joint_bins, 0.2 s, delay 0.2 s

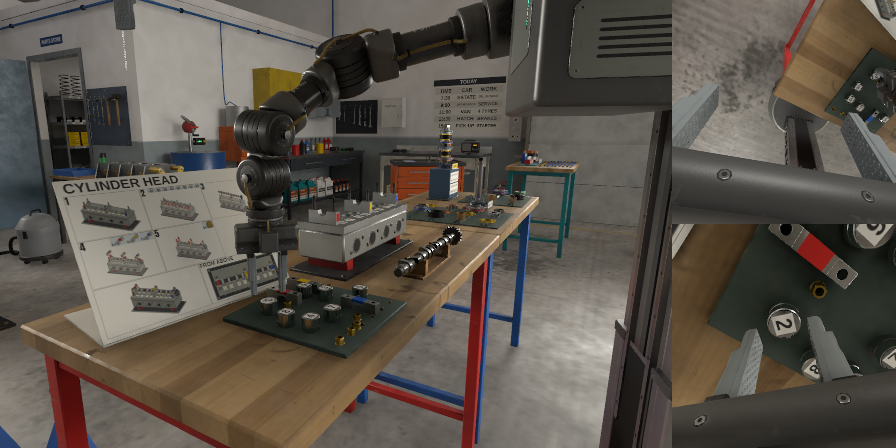R joints 80 -4 -124 64 -56 5 40, 541 -40 54, 0 0 -100, -84 -54 0, 42. L joints 131 23 -130 82 -75 39 141, 583 286 470, 0 0 -100, 0 -100 0, 110. Torso joints 934. Base. Camera 197 679 343, 27 -94 -21, -96 -28 0

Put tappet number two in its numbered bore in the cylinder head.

123 126 126 121 131 128 124 97 128 128 128 128 128 128 128 255 128 128 128 128
